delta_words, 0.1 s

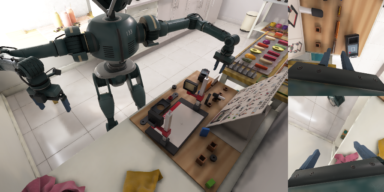R -385 526 447, 0 100 -1, 99 0 -12, 110. L 493 631 863, -4 100 3, -63 -5 78, 33. Base. Camera 1544, 0 71 70, 100 0 0

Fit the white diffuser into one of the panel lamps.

R right 0 L right 26 down 21 away 15 tipaway 1 ccw 4
